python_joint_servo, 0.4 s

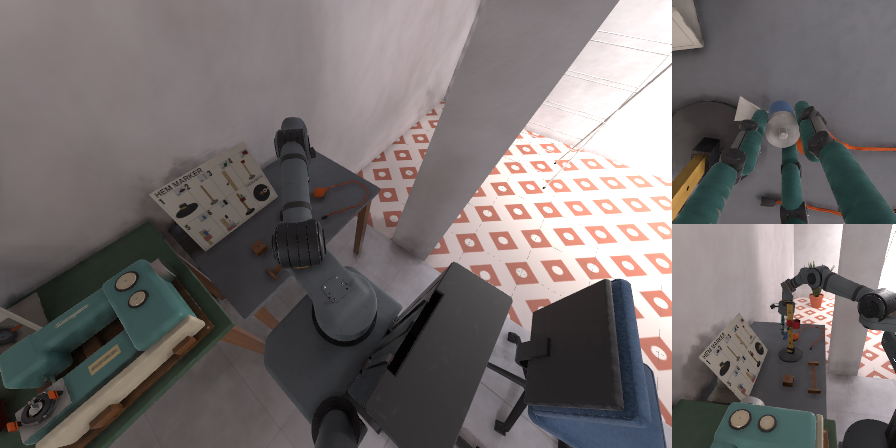R joints 9 33 73 49 -14 60 85, 627 -378 102, 12 -7 -99, 59 -80 13, 35. Torso joints 775. Camera -13 114 878, 37 -43 -82, -76 -65 0
arm.servo_j([0.155, 0.568, 1.267, 0.847, -0.247, 1.042, 1.476])
arm.gripper.move(0.035)
torso.move(0.775)

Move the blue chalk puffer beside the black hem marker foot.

arm.servo_j([0.274, 0.516, 1.040, 1.002, -0.247, 1.274, 0.896])
arm.gripper.move(0.024)
